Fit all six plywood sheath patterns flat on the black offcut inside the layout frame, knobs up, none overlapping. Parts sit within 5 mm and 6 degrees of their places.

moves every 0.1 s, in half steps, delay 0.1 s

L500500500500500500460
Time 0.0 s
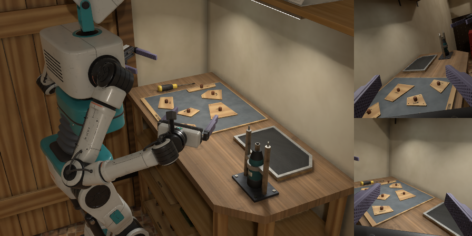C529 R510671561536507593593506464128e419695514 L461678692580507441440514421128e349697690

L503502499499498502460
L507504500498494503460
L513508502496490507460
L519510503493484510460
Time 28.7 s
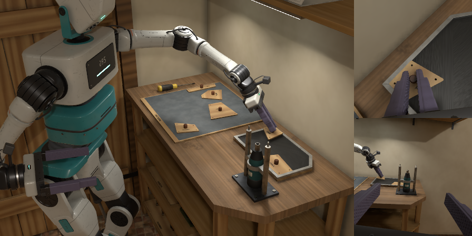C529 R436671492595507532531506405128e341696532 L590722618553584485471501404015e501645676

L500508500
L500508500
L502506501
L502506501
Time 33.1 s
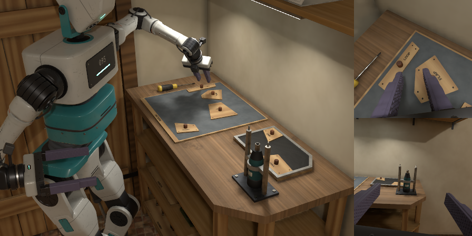C529 R436671492595507532531506405128e341695533 L525712723522582553593500462040e448636726

L487514534502486501500
L495514518502492501500
L500508507
hold
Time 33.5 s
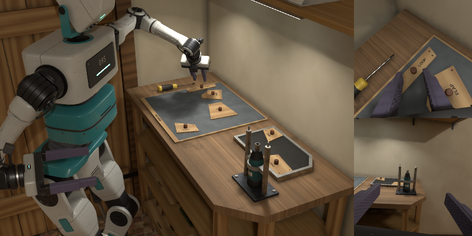C529 R436671492595507532531506405128e341695533 L522715730517581556596500471040e448636726

hold
L502508504
L505518511
L508530520
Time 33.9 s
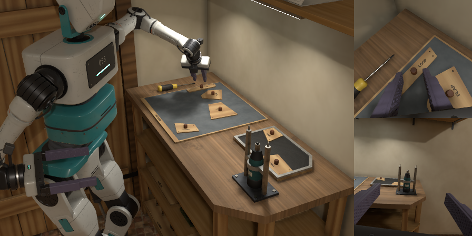C529 R436671492595507532531506405128e341695533 L523717731517581556596500471040e449636726

L509536526498498499500
L506534523
L505528518
L504518512
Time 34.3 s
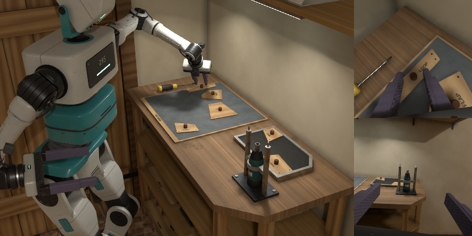C529 R436671492595507532531506405128e341695533 L524724736516582555596500472040e451637725

L502512508
hold
hold
L500500500500500500461
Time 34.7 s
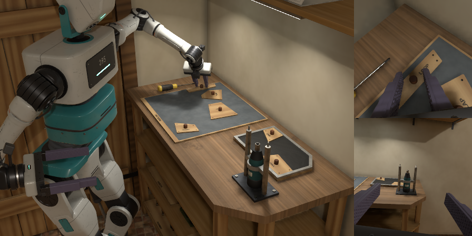C529 R436671492595507532531506405128e341695533 L525726737517582555596500471040e451637725

hold
hold
hold
hold
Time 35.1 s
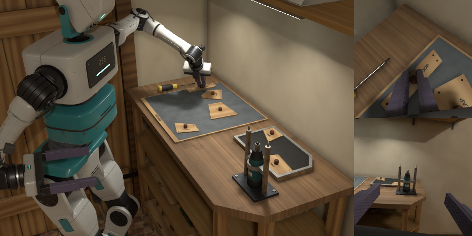C529 R436671492595507532531506405128e341695533 L525726737517582555596500472014e451637725

hold
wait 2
L500488500
L500474500501502498500
L502456494500506500500
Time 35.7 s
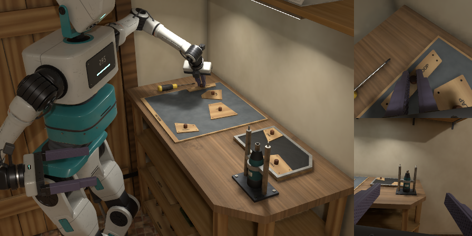C529 R436671492595507532531506405128e341695533 L525724737517581555596499471014e450637726

L508444484500510500500
L516440458500518500500
L525446430502528501500
L532458413502532501500
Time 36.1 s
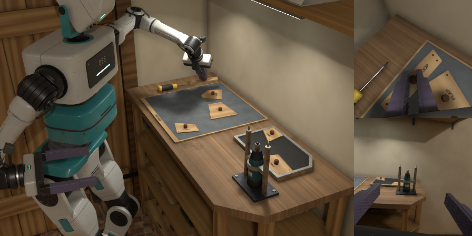C529 R436671492595507532531506405128e341695533 L528711728525581552590500457014e447636726

L534472402500532500500
L534486398500532500500
L534492398500532500500
L536496396500532500500
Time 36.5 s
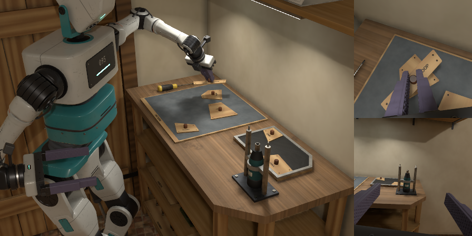C529 R436671492595507532531506405128e341695533 L535707706537581545577500437014e455637724

L534500395499532502500
L534500395497534501500
L534500395498534499500
L534500395500532500500e556498470
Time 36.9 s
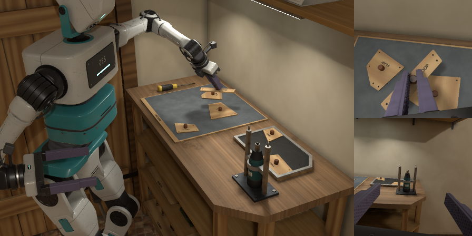C529 R436671492595507532531506405128e341695533 L543706682547581534559500419014e467639718

L534500395500532500500e555498465
L534498395498534499500
L531502396498534499500
L532500394498532499500
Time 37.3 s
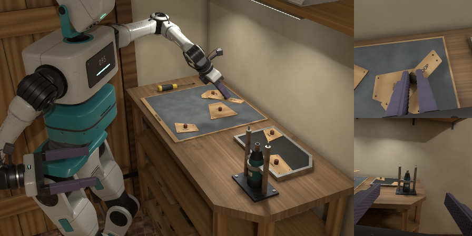C529 R436671492595507532531506405128e342695533 L550707659554581521537500407014e479639710

L532500394499532502500
L532498394499534502500e545502451
Re500502500 L531498393498534499500e542498451
L529502395498534499500e541502446
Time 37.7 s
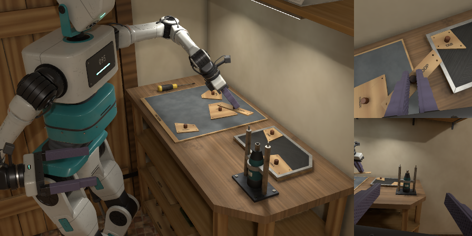C529 R436671492595507531531506405128e342695533 L557706635557582507512500401014e489640698

L531504396498532499500e537502448
Re500498500 L529508399498532499500e534504446
L526514407500530500500
L522522416498526499500
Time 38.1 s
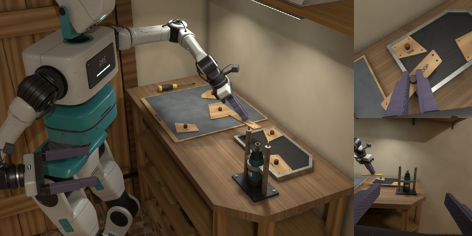C529 R436671492595507532531506405128e342695533 L563708612557582493488500401014e497641686

L519530428498524499500
L515532445498522499500
L509538461500516500500
L506538477500508500500
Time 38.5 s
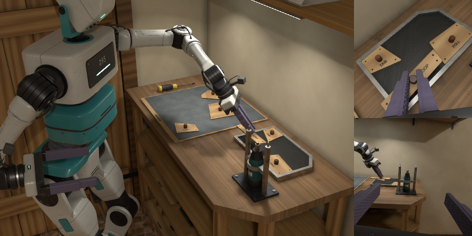C529 R436671492595507532531506405128e342695533 L567716599555582484472500404014e500645677

L504532491
L502524497
L500516500
L500508500
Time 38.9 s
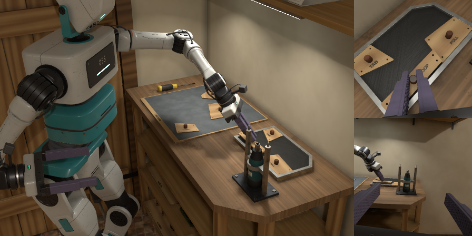C529 R436671492595507532531506405128e342695533 L567721598555582484471500404014e500648676

L500502500
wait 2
L500504500498500499500
L501506498499500497500
L500508500
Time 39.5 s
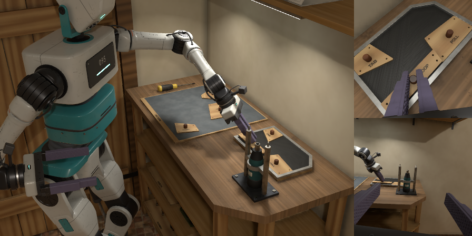C529 R436671492595507532531506405128e342695533 L567722598555581483471499404014e500649676

L500508500
L500508500
L500506500
L498506499
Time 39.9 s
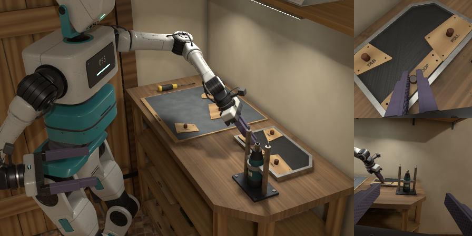C529 R436671492595507532531506405128e342695533 L567724598556581483471500404014e500650675

L498506499
L498504499
L498502499
hold
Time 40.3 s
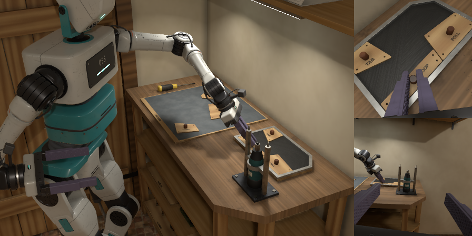C529 R436671492595507532531506405128e342695533 L567725598556581483471500404014e500650675

hold
L500502500500500500526
hold
hold
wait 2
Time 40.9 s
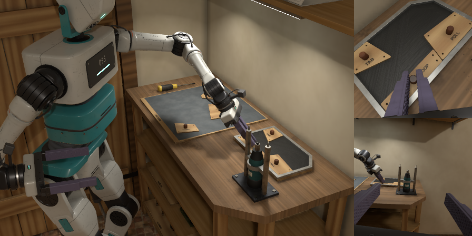C529 R436671492595507532531506405128e342695533 L567725598556581484471500404025e500650675

hold
L500498500
hold
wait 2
L499490502e501486506
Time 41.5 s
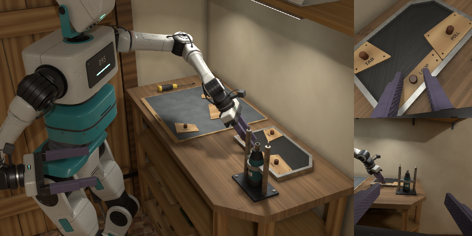C529 R436671492595507532531506405128e342695533 L567725598556581483471500404040e500650675

L496478502
L487464506500496500500
L476454511499488502500
L458454520501478503500
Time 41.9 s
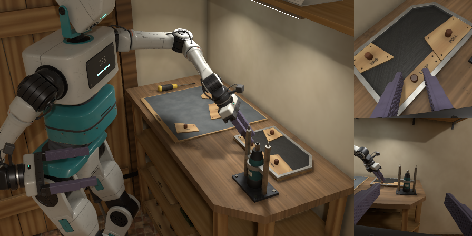C529 R436671492595507532531506405128e341695533 L564718599557581485475500403040e500646677

L440460529501470503500
L427470538501466503500
L420478540501466503500
L416488543502464501500e498494506
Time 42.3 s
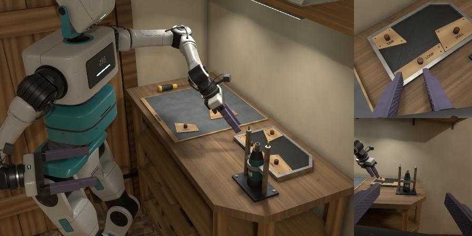C529 R436671492595507532531506405128e341695533 L548710607557582499499499400040e499644681

L413494543502464504500
L412498542502464504500
L412502542502462504500
L412504542501462503500e503510488
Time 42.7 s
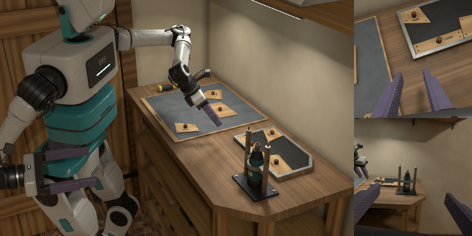C529 R436671492595507532531506405128e342695533 L529709616554583514526499404040e499646681

L412506542501464503500e507488486
L413506543501464503500e511472481
L415508542501464503500e513466477
L423510540501468506500e510466478
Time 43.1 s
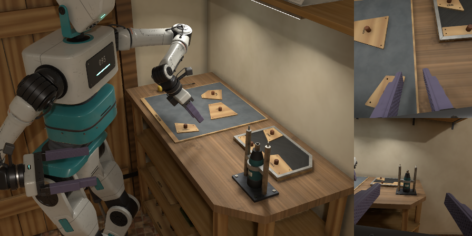C529 R436671492595507532531506405128e342695533 L510710626548584527551499414040e500641678

L434512538502472504500e509472482
L449516533501476503500e504484486
L463518526501482503500e502498494
L482516517501488503500
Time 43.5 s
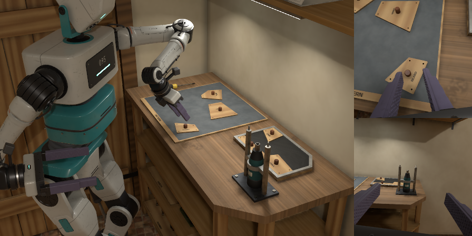C529 R436671492595507532531506405128e342695533 L499713633541584535565499424040e501637675

L495514511499492502500
L501508506
L499504502500498500500
hold
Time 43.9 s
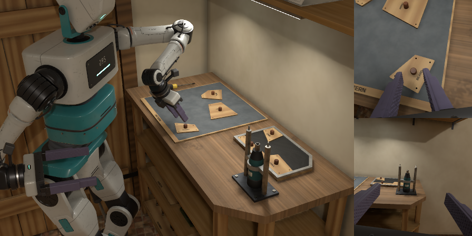C529 R436671492595507532531506405128e342695533 L498715634539585536568499427040e501639676

hold
L505508503
L510518507
L514530512502500501500
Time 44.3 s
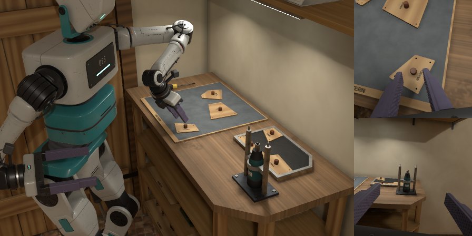C529 R436671492595507532531506405128e342695533 L499717635539585536568500427040e501639677

L517536514
L516534516
L513528513
L509520508
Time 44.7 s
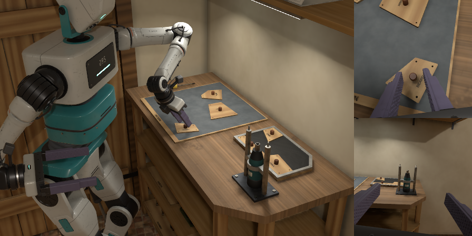C529 R436671492595507532531506405128e342695533 L503725638539584537568501427040e499642680

L507512504
hold
hold
L500500500500500500460
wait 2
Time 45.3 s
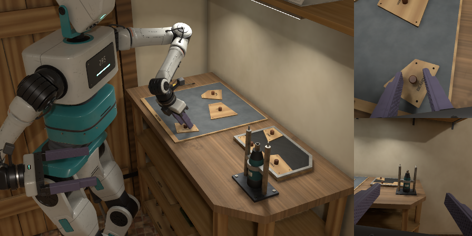C529 R436671492595507532531506405128e342695533 L504726639539584537568500427040e499643681

hold
hold
hold
hold
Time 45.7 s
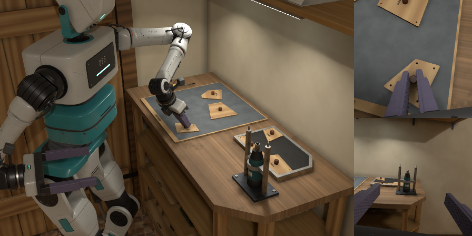C529 R436671492595507532531506405128e342695533 L504726639539584537569500427014e499643681

hold
L498490499
L500478500499502502500
L504462498500504500500
L511450495500510500500e498462511
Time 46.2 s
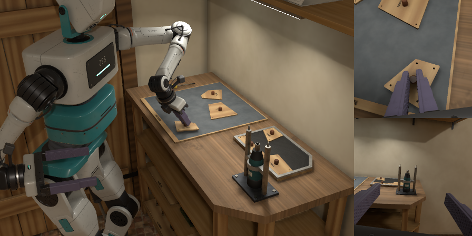C529 R436671492595507532531506405128e342695533 L504721638539585536567500426014e499640682

L527446489500520500500
L545450482500530500500
L560460478500534500500
L572470476500536500500
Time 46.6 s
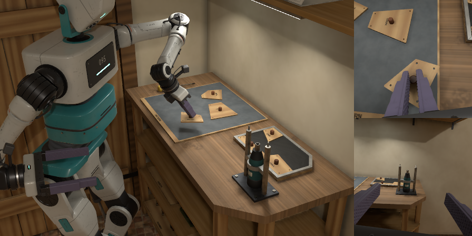C529 R436671492595507532531506405128e342695533 L513711635545585527551501414014e496632687

L575478473500536500500
L577484472498536499500
L577490472498536499500e488486518
L577494472499536497500e491488513
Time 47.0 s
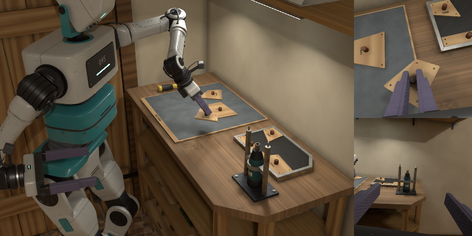C529 R436671492595507532531506405128e342695533 L530707629551585514525501403014e494629691

L576496469499538497500e493494510
L575498471498538499500
L575500471500536500500
L575504471500536500500
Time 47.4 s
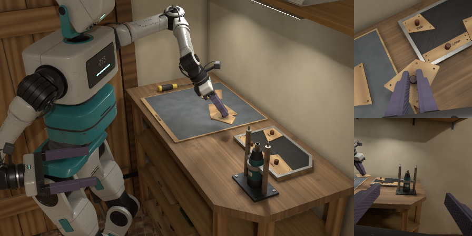C529 R436671492595507532531506405128e342695533 L547706622553585500498501400014e493628692

L573508470498536499500
L572510471498536499500e507502490
L567514472498536499500e510504485
L561518473498534499500e513506477
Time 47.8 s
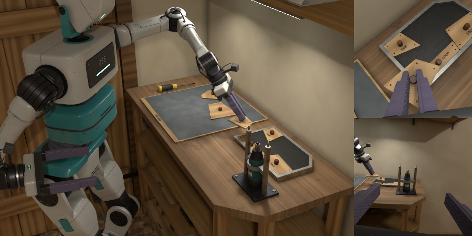C529 R436671492595507532531506405128e342695533 L563708616551585485470501404014e495629689

L553524478500528500500e514512476
L544526481500524500500
L533530486498522499500
L524534489498518499500
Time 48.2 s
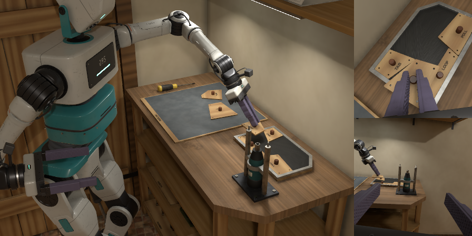C529 R436671492595507532531506405128e342695533 L573714612547585475452501412014e498632684

L514534493
L508532496500502500500
L501524498
L499516502
